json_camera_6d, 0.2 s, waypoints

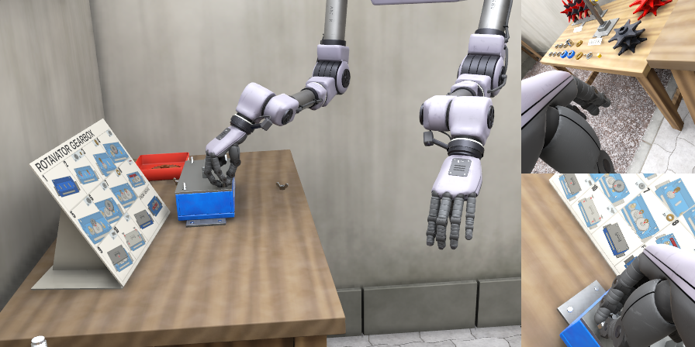R -89 21 1500, 5 96 28, -92 16 -36, 0, tips 7 37 123, 20 42 120, 5 61 126, -12 43 56, -28 40 51. L 346 104 1109, 6 96 29, 53 -27 80, 96, tips 15 12 123, 26 -105 124, 5 -106 125, -16 -106 122, -40 -102 103. Base. Camera 1369, -5 -96 -29
{"right": {"position": [-0.089, 0.021, 1.500], "rotation": [0.389, 0.240, -0.890, -0.920, 0.156, -0.360], "gripper": 0.000, "thumb": [0.007, 0.037, 0.123], "index": [0.020, 0.042, 0.120], "middle": [0.005, 0.061, 0.126], "ring": [-0.012, 0.043, 0.056], "little": [-0.028, 0.040, 0.051]}, "left": {"position": [0.346, 0.104, 1.109], "rotation": [-0.846, -0.109, 0.522, 0.531, -0.273, 0.803], "gripper": 0.096, "thumb": [0.015, 0.012, 0.123], "index": [0.026, -0.105, 0.124], "middle": [0.005, -0.106, 0.125], "ring": [-0.016, -0.106, 0.122], "little": [-0.040, -0.102, 0.103]}, "base": [0.000, 0.000, 0.000]}

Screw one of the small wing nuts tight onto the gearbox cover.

{"right": {"position": [-0.094, 0.021, 1.502], "rotation": [0.380, 0.247, -0.891, -0.924, 0.156, -0.350], "gripper": 0.000, "thumb": [0.019, 0.064, 0.110], "index": [0.020, 0.041, 0.120], "middle": [0.005, 0.045, 0.118], "ring": [-0.012, 0.042, 0.056], "little": [-0.027, 0.040, 0.051]}, "left": {"position": [0.344, 0.105, 1.110], "rotation": [-0.846, -0.110, 0.522, 0.531, -0.272, 0.803], "gripper": 0.096, "thumb": [0.015, 0.012, 0.123], "index": [0.026, -0.105, 0.124], "middle": [0.005, -0.106, 0.125], "ring": [-0.016, -0.106, 0.122], "little": [-0.040, -0.102, 0.103]}, "base": [0.000, 0.000, 0.000]}
